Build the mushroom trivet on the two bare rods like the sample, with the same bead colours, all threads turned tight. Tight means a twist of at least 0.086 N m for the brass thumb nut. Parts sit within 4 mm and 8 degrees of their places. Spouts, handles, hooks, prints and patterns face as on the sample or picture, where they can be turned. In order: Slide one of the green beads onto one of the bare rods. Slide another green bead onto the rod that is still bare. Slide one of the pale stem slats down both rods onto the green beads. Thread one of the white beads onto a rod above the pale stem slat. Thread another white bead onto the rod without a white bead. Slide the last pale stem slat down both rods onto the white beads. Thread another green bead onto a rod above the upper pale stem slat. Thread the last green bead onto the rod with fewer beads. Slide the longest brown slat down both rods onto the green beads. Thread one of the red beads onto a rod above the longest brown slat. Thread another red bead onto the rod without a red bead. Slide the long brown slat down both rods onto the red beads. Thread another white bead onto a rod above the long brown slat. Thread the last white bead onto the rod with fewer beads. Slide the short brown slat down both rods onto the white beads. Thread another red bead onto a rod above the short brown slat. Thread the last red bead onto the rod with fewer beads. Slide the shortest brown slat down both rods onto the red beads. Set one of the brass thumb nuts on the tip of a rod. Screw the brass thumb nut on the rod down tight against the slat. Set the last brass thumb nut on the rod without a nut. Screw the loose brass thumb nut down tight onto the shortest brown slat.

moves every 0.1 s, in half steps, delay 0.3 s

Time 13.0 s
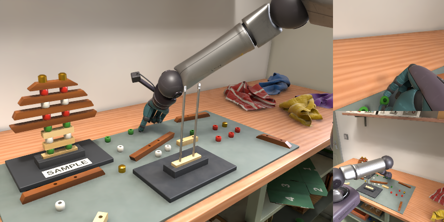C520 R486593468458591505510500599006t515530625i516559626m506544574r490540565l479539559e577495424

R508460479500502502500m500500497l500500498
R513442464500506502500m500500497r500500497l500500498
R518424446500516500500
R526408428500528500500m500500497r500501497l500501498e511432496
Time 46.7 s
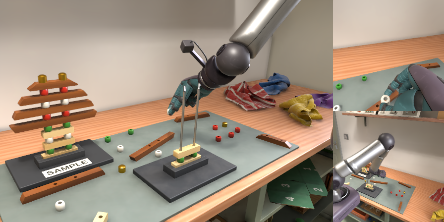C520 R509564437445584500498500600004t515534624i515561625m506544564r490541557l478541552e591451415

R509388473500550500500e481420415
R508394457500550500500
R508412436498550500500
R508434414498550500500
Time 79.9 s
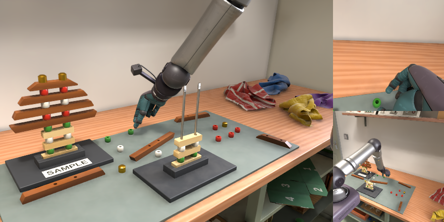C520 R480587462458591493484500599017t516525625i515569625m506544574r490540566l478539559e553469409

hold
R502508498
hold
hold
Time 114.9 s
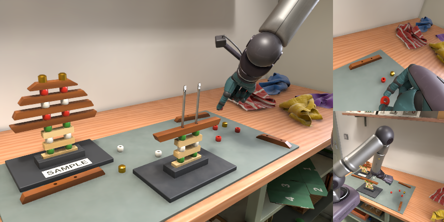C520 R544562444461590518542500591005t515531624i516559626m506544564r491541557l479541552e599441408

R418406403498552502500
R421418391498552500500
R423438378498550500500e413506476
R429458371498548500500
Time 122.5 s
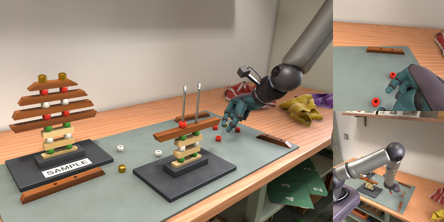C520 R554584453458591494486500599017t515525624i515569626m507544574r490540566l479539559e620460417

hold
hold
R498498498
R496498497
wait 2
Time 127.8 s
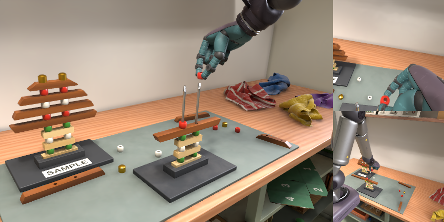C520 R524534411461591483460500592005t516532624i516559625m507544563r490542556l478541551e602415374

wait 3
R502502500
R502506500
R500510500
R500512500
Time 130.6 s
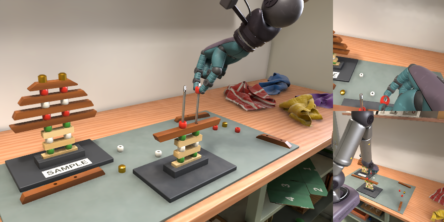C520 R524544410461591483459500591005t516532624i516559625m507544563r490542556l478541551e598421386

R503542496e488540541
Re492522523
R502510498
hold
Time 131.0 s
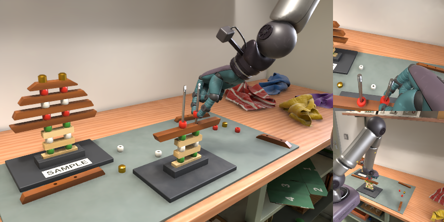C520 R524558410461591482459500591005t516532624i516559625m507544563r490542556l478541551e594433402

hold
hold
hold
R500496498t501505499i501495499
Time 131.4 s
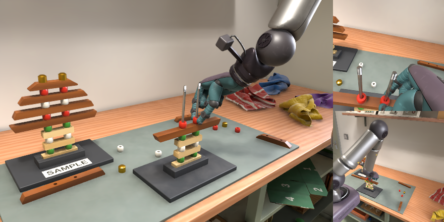C520 R524561410461591483459500591005t516532624i516559625m507544563r490542556l478541551e593436405

Rt499500500i500499500
R502494498t500498500i500502500
R502494498t500496500i499504500
R504492499t500493500i499508500m500500502r500499502l500499502
R504486499i500508500m500499507r501497503l500499504
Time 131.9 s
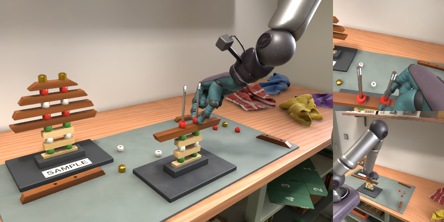C520 R524561410461591483459500591006t516531624i516560626m507544563r490542556l478541551e593436404

R506470499t500498500i500505500m500499506r500499506l500499503
R508450501l501499505
R508420500500498502500t500501500m499500505r500499503
R508398500500496502500m499500502r500500502l501499504
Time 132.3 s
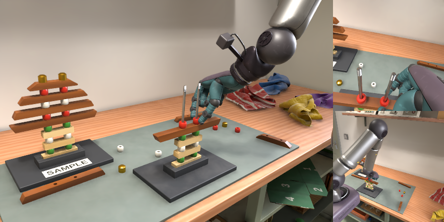C520 R524560410462591483459500591016t515525624i515567626m507544565r490541558l478540553e594435403

R501386496500494502500m500500502r500500502l500500502
R487388493498492502500m500500502r500501503
R458406486498492502500r500500502l500500501
R426424480497492504500
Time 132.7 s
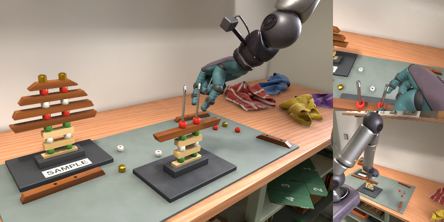C520 R525550410461590482459500591016t515525624i515569626m506543571r490539563l479539558e598426394

R393444472497490504500m500501502r500500501
R374458466499490504500
R363468462499490504500
R359476461499490504500
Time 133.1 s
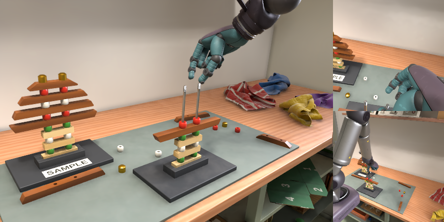C520 R520534408461590480455500589016t515525624i515569626m506543573r490540565l478539560e601416377

R357486461497490504500
R359500461497490504500
R363524460499492504500
R371548463499492504500
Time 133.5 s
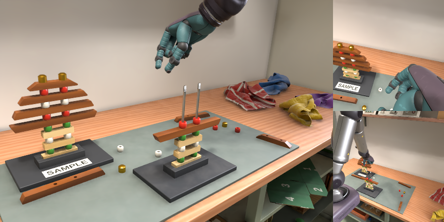C520 R499528403460589477450500587016t515525624i515569626m506544574r490540566l478539560e587415372

R386576466499492504500
R403600474499490504500
R424618480499490504500
R442630485497490504500
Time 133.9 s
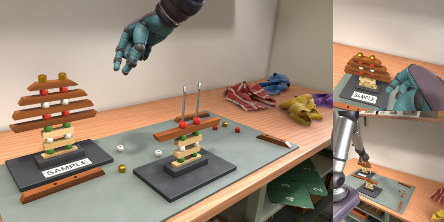C520 R477531397460588474446501584016t515525624i515569626m506544574r490540566l478539560e569419371

R457638488497492506500
R469644490497492506500
R481646494497492506500
R489644496499492504500
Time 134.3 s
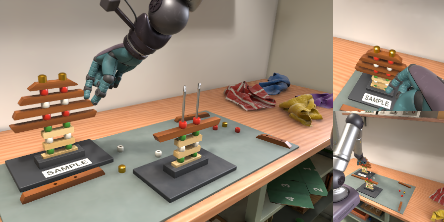C520 R462548394461587471441501581016t515525624i515569626m506544574r490540566l478539560e553433382

R494628499499494504500
R498604498
R502566500500498502500
hold
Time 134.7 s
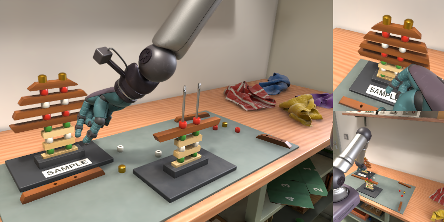C520 R458571392461586468437501578016t515525624i515569626m506544574r490540566l478539560e545454396

hold
hold
hold
hold
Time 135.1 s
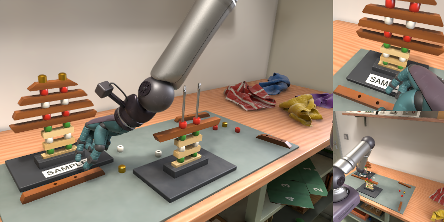C520 R457585392460586467436500577016t515525624i515569626m506544574r490540566l478539560e543468401

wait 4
R490512490
R477526479
R470538474
R474540475
R483534483
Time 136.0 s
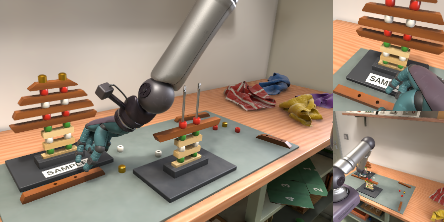C520 R457585392460586467436500577016t515525624i515569626m506544574r490540566l478539560e543468401

R494526491
R498514498
hold
hold
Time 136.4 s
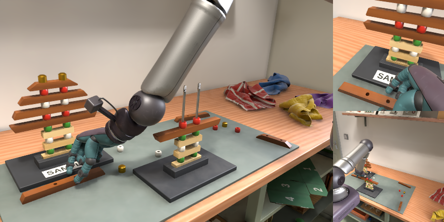C520 R452591388460586467436500577016t515525624i515569626m506544574r490540566l478539560e538474399

hold
Rt500504500i500494500
hold
Rt500504500i500494499
Rt500504500i501493500
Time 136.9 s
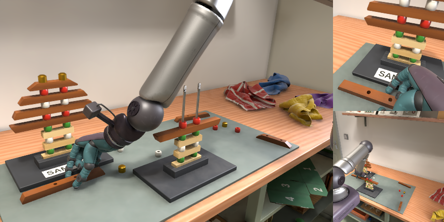C520 R452593388460586467436500577016t515525624i515569626m506544574r490540566l478539560e537476398

hold
Rt500503500i501495500
Rt500504499i500496498m500500499
Rt500510497i501490496m500500497r500500498l501500498
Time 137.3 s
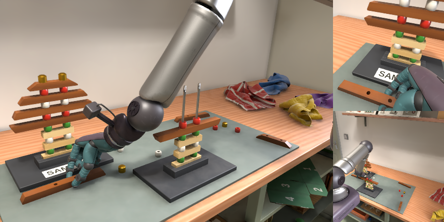C520 R452593388460586467436500577009t515529624i515563625m506544574r490540566l478539560e537476398

Rt501517495i502485494r500500497
Ri503484494m500500497l501500497
R504496501t502517495i503484494m500500497r500500497
R506484501m500500497r500500497l501500497
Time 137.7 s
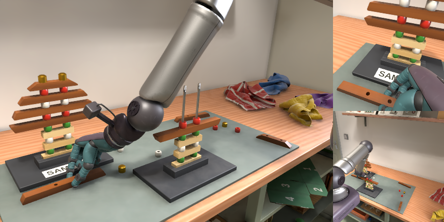C520 R452593388460586467436500577007t515530624i516560625m506544574r490540566l479539559e537476398

R509468504m500500497r500500497
R521444508m500500497r500500497l500500498
R534422513m500500497r500500497l500500498
R553400520
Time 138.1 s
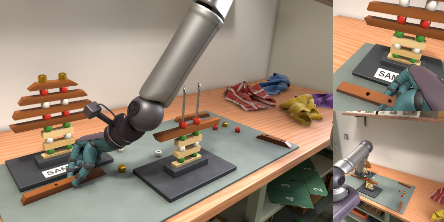C520 R452593388460586467436500577005t515531624i516560625m507544570r490540562l479539556e537476398

R570388527m500500497r500501498l500501498
R586384530
R596384532
R604388532m500501498r499501499l500501499
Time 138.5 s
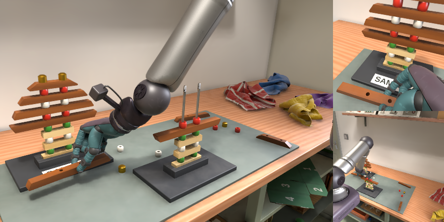C520 R456583390460586467436500577005t515531624i516560625m507544566r490540559l479539553e542466399

R606390532
R608392531500500500500
R608392531t503517494r500502499l500501499
R609392529
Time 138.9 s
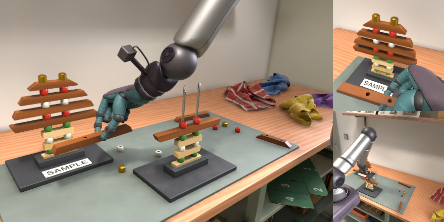C520 R470565395460586467436500577006t515531624i516560625m507544564r490541557l479540552e557448401

R611394529
R615400528
R619410528500500498500
R625434528
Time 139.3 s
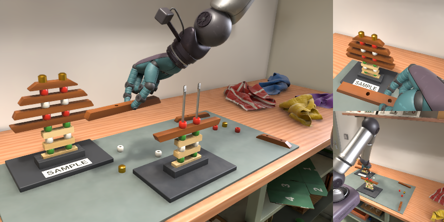C520 R486548400460586467436500577006t516532624i516560625m507545563r490542556l478542551e578433398

R625462528
R614492523500500500500
R594512520
R561514511
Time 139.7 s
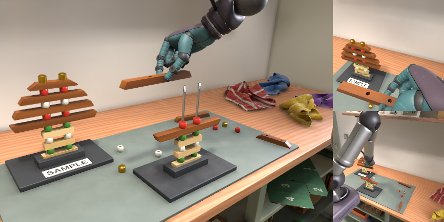C520 R505533404460586468437500577006t516532624i516560625m507545563r490543556l478542551e602424391

R532510504
R512504500
hold
hold
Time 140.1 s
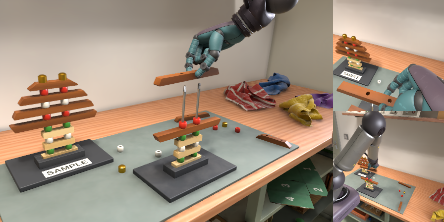C520 R520533408460586468437500577006t516532624i516560625m507545563r490543556l478542551e620427391

hold
hold
hold
R500500498
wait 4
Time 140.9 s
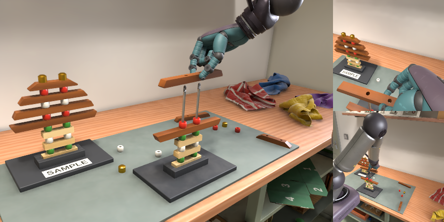C520 R522534408460586468437500577006t516532624i516560625m507545563r490543556l478542551e622428391

R500504498500502502500
R502508498497504504500
R503512496
R502514498
R502514498
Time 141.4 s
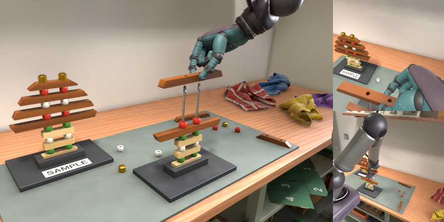C520 R522534408460586468437500578006t516532624i516560625m507545563r490543556l478542551e622428391

R500514498
R500510498
hold
hold
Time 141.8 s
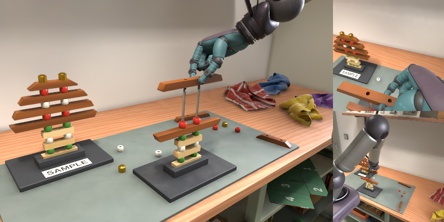C520 R522536408459585467438500578006t516532624i516560625m507545563r490543556l478542551e621430394

hold
R502502498
R502518498
R502540498
R502568498
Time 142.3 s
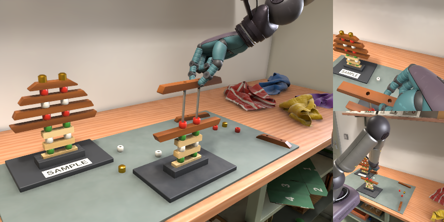C520 R522538408459585467438500578006t516532624i516560625m507545563r490543556l478542551e621430395

R500586498
R500586498
R500574498
R502554498
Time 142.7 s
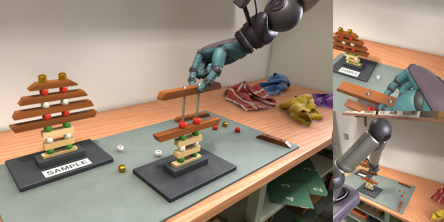C520 R522543408458585467438500578006t516532624i516560625m507545563r490543556l478542551e619434399

R502534498e499536526
R502518498e503522515
Re503512507
hold
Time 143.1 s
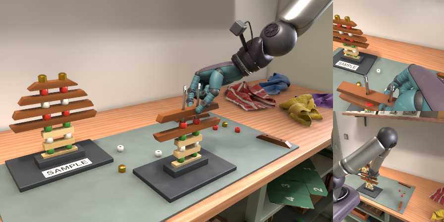C520 R522555408458585467438500578006t516532624i516560625m507545563r490543556l478542551e615443408

hold
hold
R502498498t502508498i501492498
Rt499500500i500499500
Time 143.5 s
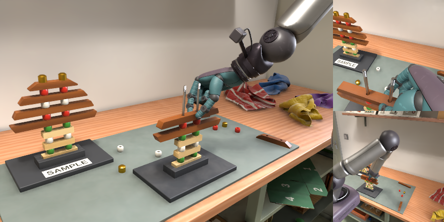C520 R522558408459585467438500578006t516532624i516560625m507545563r490543556l478542551e616446410

R504496501t500498500i500502500
R504496501t500496500i500504500
R506494503t500494500i500507500m500500502r500499502l500499501
R509490506i499507500m500497504r500497503l501497503
R518480514t499497500m500498507r500498506l500499504
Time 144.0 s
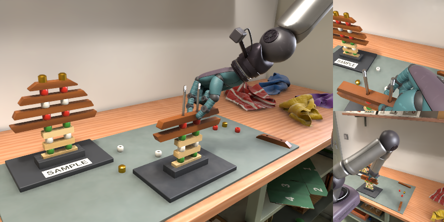C520 R522557408459585467438500578008t516530624i516561626m507545563r490543556l478542551e616446410

R528468526i499501499m500499508l500499503
R531456540r500500503l500501504
R526450556m499501504r500500502l501499504
R503460562502498498500r500500502l501499504
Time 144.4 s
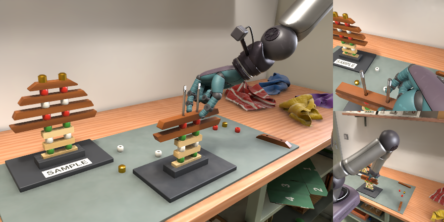C520 R523556409459585467438500579016t515525624i515569626m507543567r490540559l478540553e618445409

R472476564505494497500m500500502r500500502
R431496564508488491500r500500502
R398514566510482488500m500500501r500500502
R374526564513478486500
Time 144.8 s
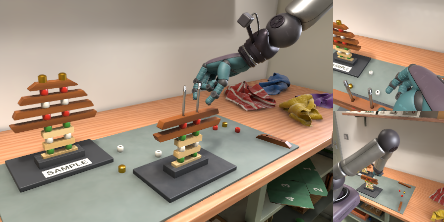C520 R527549417459585467438500578017t515524624i515569625m506543573r490540563l479539558e626443404

R365536560515478485500
R362544551517478485500
R364554544517478485500
R372572529519478487500
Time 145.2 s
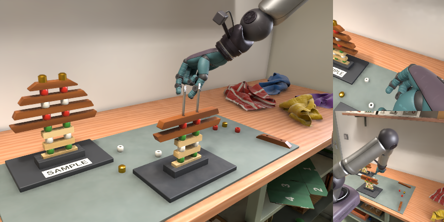C520 R514551428466589468432500573017t515524624i515569625m506543574r490540566l479539559e613444410

R385592515516480489500
R402610500514486492500
R419620489
R438612482
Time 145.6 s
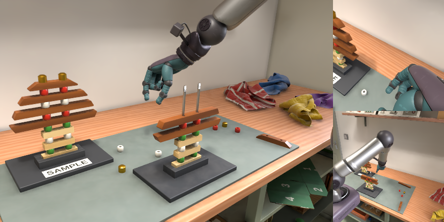C520 R493559436477593472423500564017t515524624i515569625m506543574r490540566l479539559e589451415

R457596480
R476562485
hold
hold
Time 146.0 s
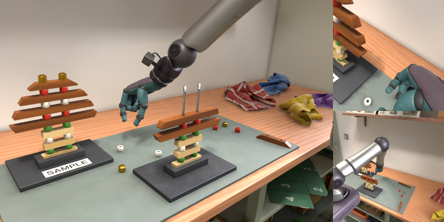C520 R478577435482595476419500559017t515524624i515569625m506543574r490540566l479539559e570465417

R502502498500500500500
hold
hold
hold
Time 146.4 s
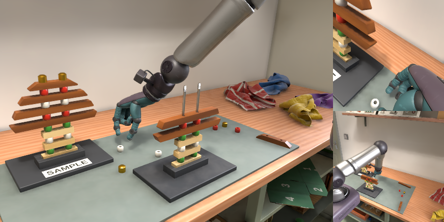C520 R475585434482596476419500559017t515524624i515569625m506543574r490540566l479539559e565471417

hold
hold
R502496500
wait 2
R498510491
R492524486
R489538482
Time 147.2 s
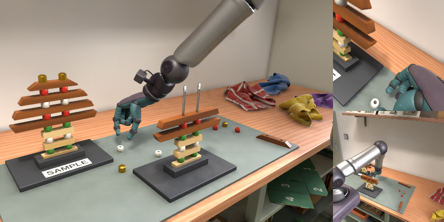C520 R475585434482596476419500559017t515524624i515569625m506543574r490540566l479539559e565471417

R489540484
R494536487
R499526494
R501516496
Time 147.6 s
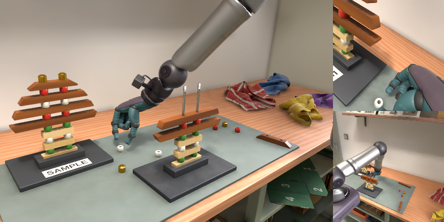C520 R474589432482595476419500559017t515524624i515569625m506543574r490540566l479539559e563473416

hold
hold
hold
hold
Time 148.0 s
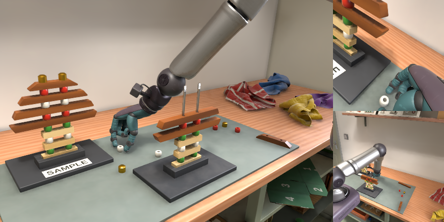C520 R473593431483595476419500559017t515524624i515569625m506543574r490540566l479539559e561477416

Rt500504500i500497500
hold
Rt500504500
Rt500504500i500497500
Ri500497500
Rt500503500
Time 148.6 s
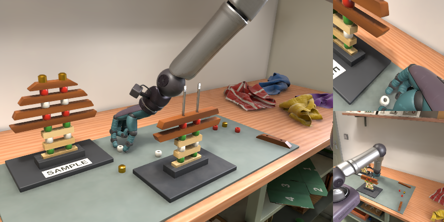C520 R473593431482596476419500559012t515528624i515567625m506543574r490540566l479539559e561477416

Rt500503500i500497500
Rt500503500i500497500
Rt500504500i500496500
Rt500501500i500499500
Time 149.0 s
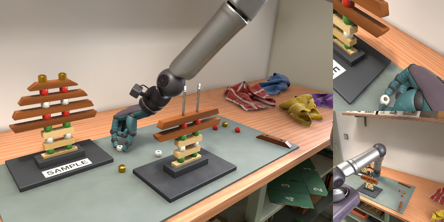C520 R473593431482596476419500559007t515531624i515564625m506543574r490540566l479539559e561477416

Rt500505498i501495498m500500498r500500499l500500499
Rt500509497i501491497m500500497r500500497l501500497
R504492499m500500497
R505478495t500509498i501492498m500500497r500500497
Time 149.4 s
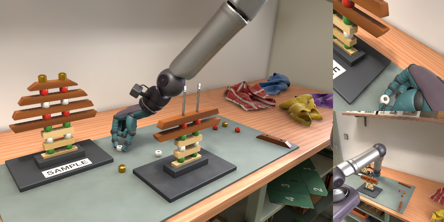C520 R473593431482596476419500559006t515532625i515563626m506543574r490540566l479539559e561477416

R512458492m500500497r500500497l501500497
R519434485500498500500m500500497
R530412479500494500500m500500497r500500497
R539392475500490500500m500500497r500500497l500500498
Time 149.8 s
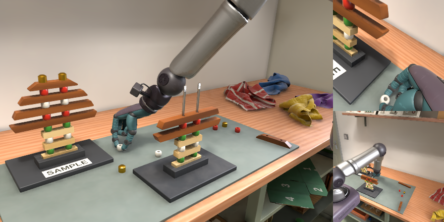C520 R473592431482596476419500559004t515533624i515562625m506543570r490540562l479539556e561476416

R550380471500486500500
R557374468500486500500m500500497r500501498l500501498
R561372467500484498500
R564374465500484498500
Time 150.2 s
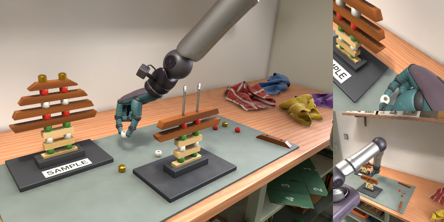C520 R477578428483596476417500556004t515534624i515562625m506544567r490540559l479539553e566465415

R566376462500484500500m500501498r499501499l500501499
R569378458498484500500
R572382454498484500500
R575388449498484500500r500501499l500501499
